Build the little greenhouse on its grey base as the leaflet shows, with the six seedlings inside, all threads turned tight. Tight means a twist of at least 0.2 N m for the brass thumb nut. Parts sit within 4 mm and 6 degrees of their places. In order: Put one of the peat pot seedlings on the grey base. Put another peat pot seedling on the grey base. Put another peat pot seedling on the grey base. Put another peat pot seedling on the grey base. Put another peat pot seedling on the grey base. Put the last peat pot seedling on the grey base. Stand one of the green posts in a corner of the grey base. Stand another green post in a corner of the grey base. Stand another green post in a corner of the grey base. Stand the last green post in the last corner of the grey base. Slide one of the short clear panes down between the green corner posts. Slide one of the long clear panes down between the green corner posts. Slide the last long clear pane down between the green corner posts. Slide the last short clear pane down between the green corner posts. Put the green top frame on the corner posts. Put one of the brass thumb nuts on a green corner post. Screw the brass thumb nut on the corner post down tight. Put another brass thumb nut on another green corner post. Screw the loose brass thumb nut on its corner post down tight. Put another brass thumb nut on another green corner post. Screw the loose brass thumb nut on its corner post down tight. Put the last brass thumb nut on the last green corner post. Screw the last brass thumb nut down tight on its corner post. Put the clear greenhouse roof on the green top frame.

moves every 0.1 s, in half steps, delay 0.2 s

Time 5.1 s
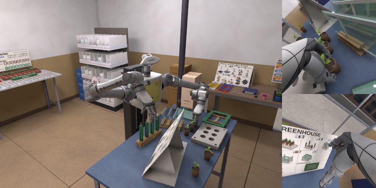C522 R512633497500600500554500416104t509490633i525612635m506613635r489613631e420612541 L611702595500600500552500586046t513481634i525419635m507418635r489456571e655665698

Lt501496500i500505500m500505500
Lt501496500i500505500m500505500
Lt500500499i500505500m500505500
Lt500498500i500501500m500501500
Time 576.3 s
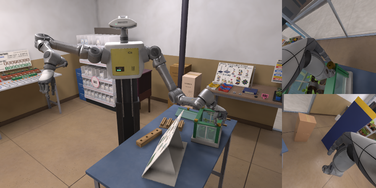C522 R366603512500600500488500401021t514524634i517577636m507547580r489543571e320536611 L631667529501600501401501489011t515469635i516432636m507453579r489456571e570645601

L501498503499558502500t502484495i503515495m500500497r500500497
L503498504499582502500t502478493i504520492
L503498504499600502500t502480493m500500496r500500497e555494594
L502498505499610502500t502478493i503521492m500500497r500500497
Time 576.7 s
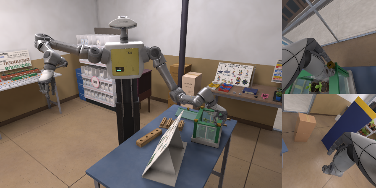C522 R366603512500600500488500401021t514524634i517577636m507547580r489543571e320536612 L631668528501600502407500537008t516468634i518433635m507453577r489456568e576646613

L500498504499612502500t502479493m500500497r500500497
L501498503498610504500t502479494m500500497r500499497
L501498503498610504500t502479494m500500497r500499497
L501496503498610504500t502479493m500500497r500499497
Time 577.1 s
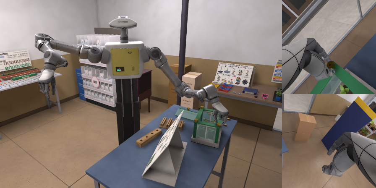C522 R366603512500600500488500401021t514524634i517577636m507547580r489543571e320536611 L631668528501600502455499589008t516467634i517433635m507453574r489456565e591639630

L502498505500610504500t502479493m500500497r500499497e570420491
L503498504500610504500t502479493i503521493m500500497
L503496504500610504500t502479494m500499497r500499498
L503496504500608504500t502479494r500499499
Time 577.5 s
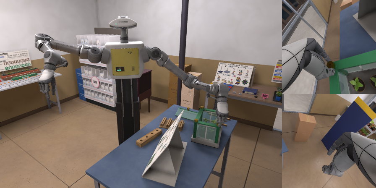C522 R366603512500600500488500401021t514524634i517577636m507547580r489543571e320536611 L631668528502600501545498590008t516467634i517432636m507453570r489455561e606622629

L503498504500604504500t502480493
L501498503501600503500t502481493
L500496504502590501500t502481493
L502496505504554502500t501482494i504523492
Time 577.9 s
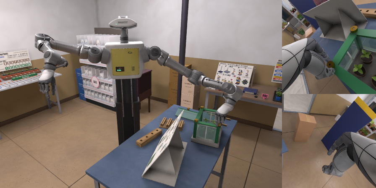C522 R366603512500600500488500401021t514524634i517577636m507547580r489543571e320536611 L631668528501600499594500534008t516465634i516431636m507452568r489454560e609609608

L500496509504520500500t501482494
Lt501482494
Lt501482494
L499496506500500500500t501483494
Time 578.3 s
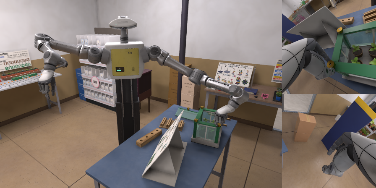C522 R366603512500600500488500401021t514524634i517577636m507547580r489543571e320535612 L631668527500600500598500519008t516465634i516430636m507452568r489454560e607605598

Lt501483494
Lt501483494
Lt501483494i504524491
L498498504500500500500t500483494
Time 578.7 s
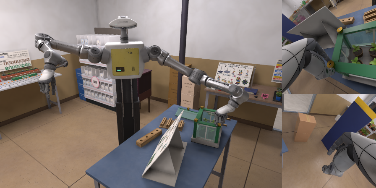C522 R367603512500600500488500401021t514524634i517577636m507547580r489543571e320536612 L631667527500600499598501519008t516465634i516431636m507452568r489454560e607605598

Lt500482494
Lt500482494
Lt500482494
L498498504500500500500t500482494
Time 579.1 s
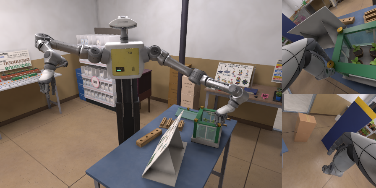C522 R367603512500600500488500401021t514524634i517577636m507547580r489543571e320536612 L631668527499600498598501519008t516466634i516431636m507452568r489454560e607605598

Lt500482494
Lt500482494
Lt500482494
Lt500482494
Lt500490497i502513496
L500496509504502497500t500499500i500501500
L501494512506502497500t500501500i500499500
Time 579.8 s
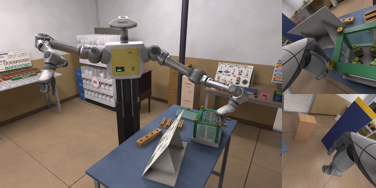C522 R367603512500600500488500401021t514524634i517577636m507547580r489543571e320536612 L631668527499600498598502520009t516466634i516431636m507452568r489454560e607606598

L496492512
L492492511t500501500i500500499
L494492508500498500500t500501500
L498496504500484500500t499504500i500496500
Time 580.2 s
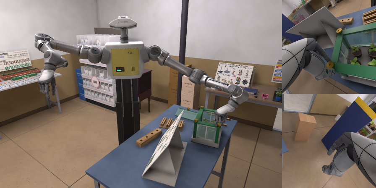C522 R367603512500600500488500401021t514524634i517577636m507547580r489543571e320536612 L631667529500600500598499519012t515468634i516429636m507452568r489454560e607606600

L500498500500458500500t499507500i500493500m500502504r500502505
L500500500500436500500t499506500i500495500m500501508r500503507
L498498504498420499500m499501509r500502508
L500498504498410499500i500501500m499500507r500501506
